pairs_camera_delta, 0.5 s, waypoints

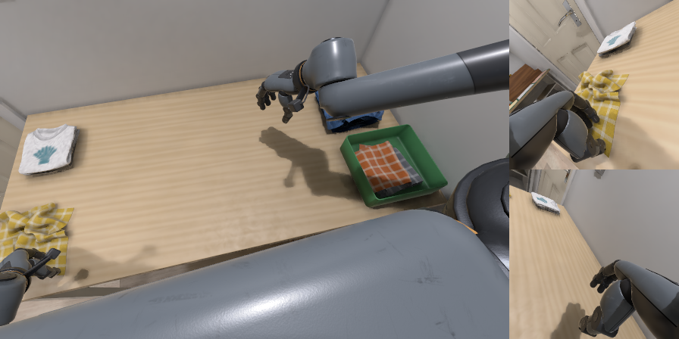R 54 -155 612, 0 45 89, -71 -63 32, 55, tips 17 11 123, 27 82 125, 6 82 125, -16 83 121. L -529 249 597, -1 46 89, 87 45 -22, 30, tips 17 -24 124, 26 -70 125, 6 -70 124, -15 -70 121. Base. Camera 667, 0 -46 -89

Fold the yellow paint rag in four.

R: position x=+0 y=+0 z=+0 grip=+1 thumb thumb_x=+0 thumb_y=+0 thumb_z=+0 index index_x=+0 index_y=+0 index_z=+0 middle middle_x=+0 middle_y=+0 middle_z=+0 ring ring_x=+0 ring_y=+0 ring_z=+0 | L: position x=+0 y=+2 z=+3 rotation rx=+0.0 ry=+0.1 rz=-0.2 thumb thumb_x=+0 thumb_y=+0 thumb_z=+0 index index_x=+0 index_y=+0 index_z=+0 middle middle_x=+0 middle_y=+0 middle_z=+0 ring ring_x=+0 ring_y=+0 ring_z=+0 | base forward=+0 left=+0 turn_left=+0.0
